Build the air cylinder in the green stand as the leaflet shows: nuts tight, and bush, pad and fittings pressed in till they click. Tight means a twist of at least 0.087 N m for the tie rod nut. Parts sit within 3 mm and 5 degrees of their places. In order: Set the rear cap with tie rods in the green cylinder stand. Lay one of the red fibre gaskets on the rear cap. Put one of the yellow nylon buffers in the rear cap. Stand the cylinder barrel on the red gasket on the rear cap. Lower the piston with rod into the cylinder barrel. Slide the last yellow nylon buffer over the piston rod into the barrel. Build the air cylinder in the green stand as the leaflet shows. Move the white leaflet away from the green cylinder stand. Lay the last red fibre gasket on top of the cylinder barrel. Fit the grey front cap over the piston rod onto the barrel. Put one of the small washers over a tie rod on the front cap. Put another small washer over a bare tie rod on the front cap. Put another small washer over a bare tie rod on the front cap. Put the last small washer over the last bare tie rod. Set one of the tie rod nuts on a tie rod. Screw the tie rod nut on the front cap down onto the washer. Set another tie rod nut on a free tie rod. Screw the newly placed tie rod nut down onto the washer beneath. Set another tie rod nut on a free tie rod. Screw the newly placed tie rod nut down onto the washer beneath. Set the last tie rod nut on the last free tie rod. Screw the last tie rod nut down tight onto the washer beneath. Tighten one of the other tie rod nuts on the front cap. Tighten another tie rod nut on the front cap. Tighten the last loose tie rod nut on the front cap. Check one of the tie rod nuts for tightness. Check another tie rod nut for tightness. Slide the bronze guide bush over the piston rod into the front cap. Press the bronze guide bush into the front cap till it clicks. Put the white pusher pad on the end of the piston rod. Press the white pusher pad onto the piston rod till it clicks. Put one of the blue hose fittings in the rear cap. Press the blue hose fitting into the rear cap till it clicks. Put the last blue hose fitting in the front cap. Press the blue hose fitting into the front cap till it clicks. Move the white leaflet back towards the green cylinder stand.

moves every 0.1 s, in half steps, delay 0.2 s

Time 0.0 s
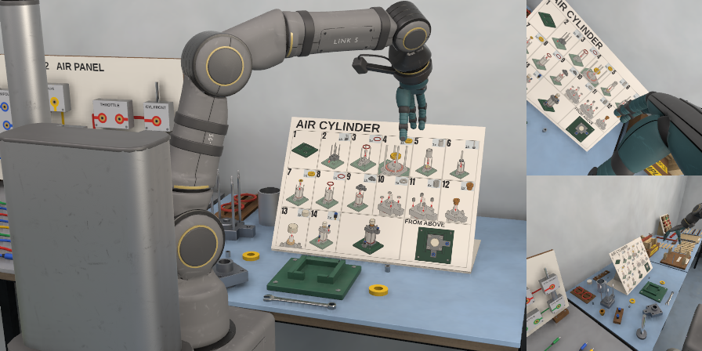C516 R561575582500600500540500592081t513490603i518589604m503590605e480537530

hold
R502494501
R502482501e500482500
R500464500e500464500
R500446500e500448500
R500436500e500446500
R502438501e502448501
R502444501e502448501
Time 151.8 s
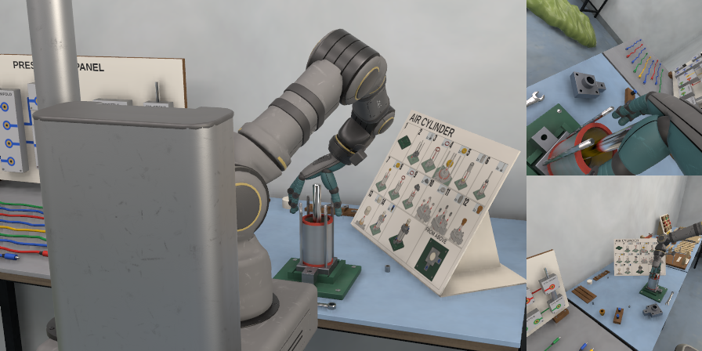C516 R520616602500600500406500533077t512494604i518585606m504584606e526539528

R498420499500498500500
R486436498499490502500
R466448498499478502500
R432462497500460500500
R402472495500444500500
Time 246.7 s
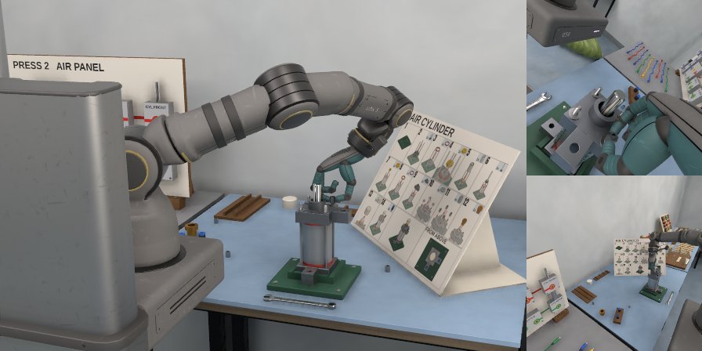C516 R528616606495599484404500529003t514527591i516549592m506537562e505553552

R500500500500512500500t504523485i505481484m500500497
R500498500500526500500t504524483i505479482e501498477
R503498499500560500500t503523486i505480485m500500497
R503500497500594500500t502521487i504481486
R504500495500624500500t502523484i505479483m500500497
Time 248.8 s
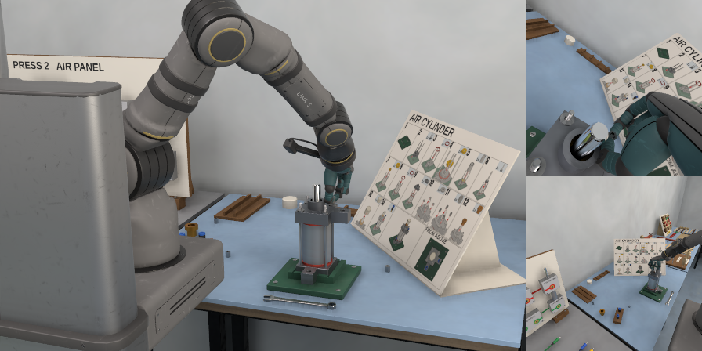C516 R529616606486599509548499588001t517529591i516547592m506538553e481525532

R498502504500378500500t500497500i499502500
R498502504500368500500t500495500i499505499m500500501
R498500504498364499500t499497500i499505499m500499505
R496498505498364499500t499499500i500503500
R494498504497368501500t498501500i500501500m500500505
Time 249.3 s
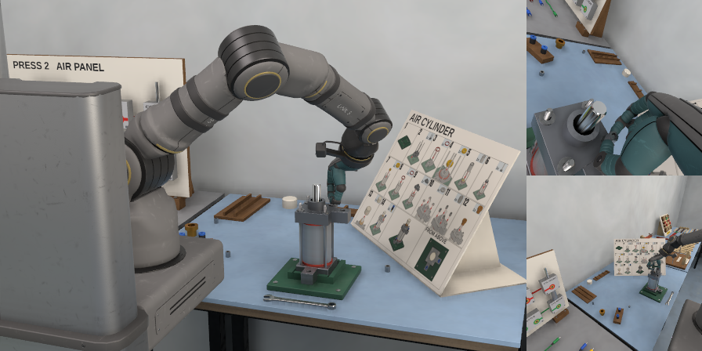C516 R529616606483599498488500599005t517526591i515550592m506538553e495539531

R494498504497386501500m500500505
R497498503497410501500
R497498501498444499500m500499503
hold
hold
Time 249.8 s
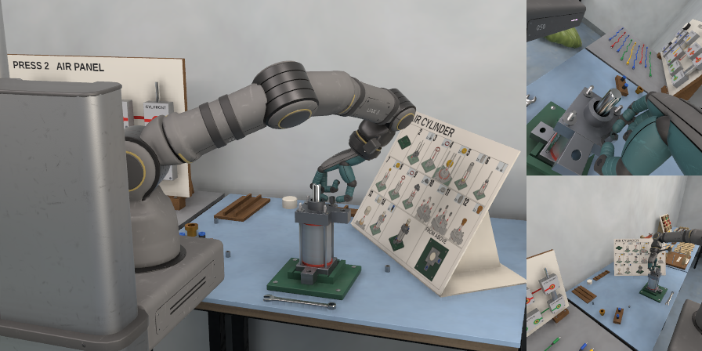C516 R528616607493599485410500543008t515525591i515554592m506537560e505553549

hold
Rm499500501
Rt500502500i500497500
R499500502500498500500t500504500i500495500
R497500501500496500500t500504500
R497500501500494500500i501495500
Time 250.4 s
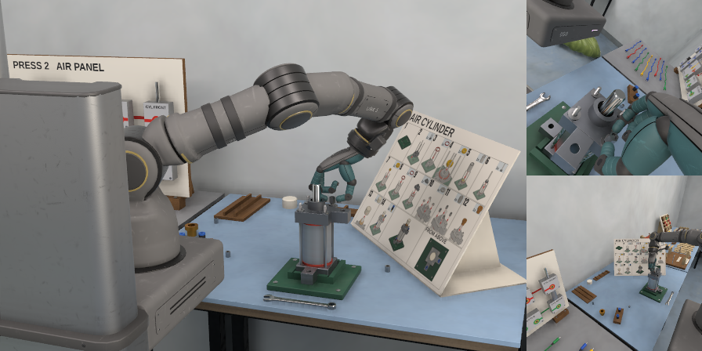C516 R528616606495598483405501532007t515525591i515554592m505536562e505553552

R497500501500494500500t500497500i501495500
Ri501495500
R500500500500500500500t501509495i501491495m500500499e504508495
R502500501500510500500t502520489i503484487m501500497
R503500499500528500500t502518490i503486488
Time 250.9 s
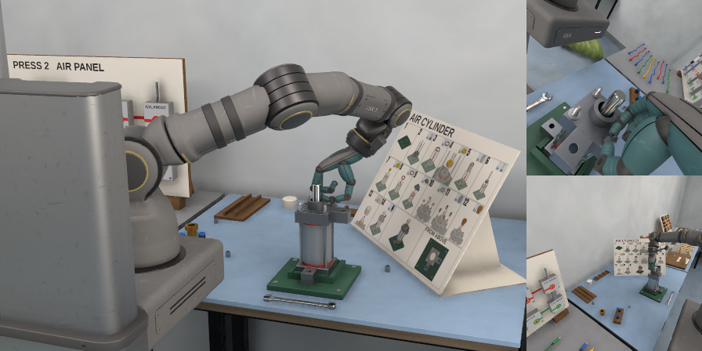C516 R528616607496598483404501528004t515525591i516547593m505536562e505554553

R503500499500562500500t502515491i503486489m500500497
R503500497500596500500t503518490i504484487m500500497
R503500497502622501500t503520488i504482485
R504500495502634501500t504522486i505480483m500500497
R502502494502640501500t504524483i506478480
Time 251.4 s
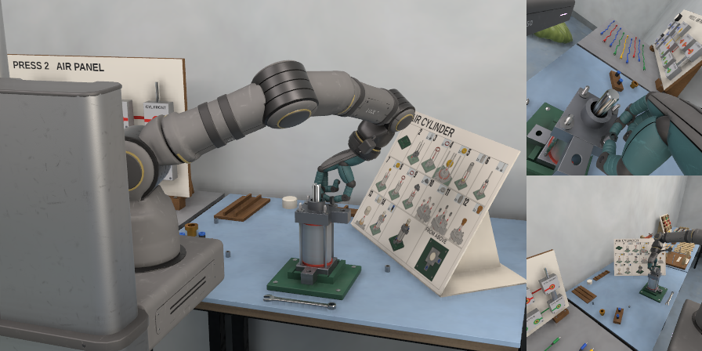C516 R528616607490599486422501563001t515528590i516547592m505536558e505551545

R502502494500640500500m500500497
R501500494500634500500
R498500495500622500500m500500498
R497500497502598501500
R496500498502570501500
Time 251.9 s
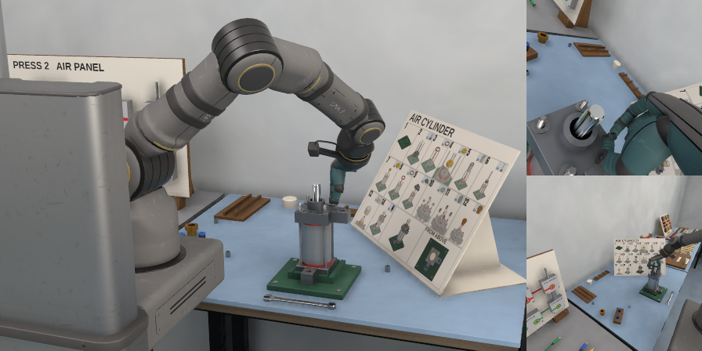C516 R529616606483599500502500600000t517529590i515547592m505536555e491534530

R497500501500540500500t501523483m500501499
hold
hold
hold
R497500501500496500500t500518488i504482486
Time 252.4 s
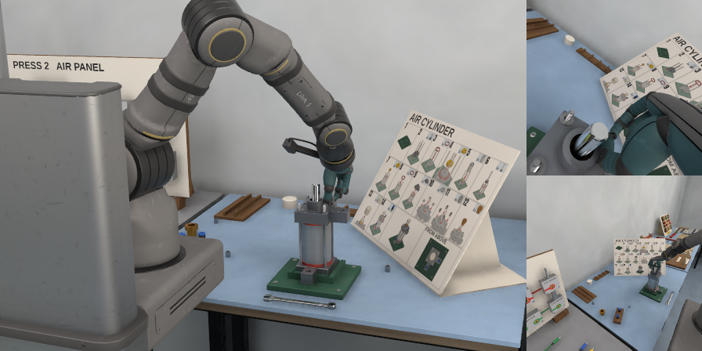C516 R529616606486599509550500587000t517529590i515547592m505537553e481524532

R497500501500488500500t500507496i502493496
R499500502499460502500t500499500i500501500
R499502502499428502500t500498500
R498502504499398502500t500497500i499502500
R498502504500380500500t500497500i499502500
R498500504498368499500t500496500i499505499m500500502
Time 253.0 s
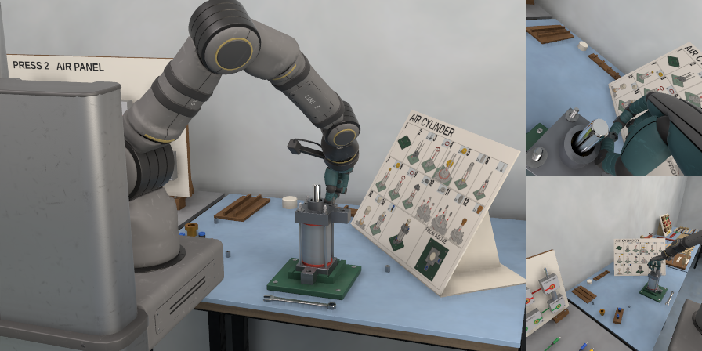C516 R529616606484599506533500595002t517528590i516548592m505537553e485528530

R497500503498362499500t499498500i499505499m500499505
R496498505498362499500t498499500i499503500m500500505
R494498504499368502500i500501500m500500505
R496498505497386501500m500500505
R495498502497410501500t499501500
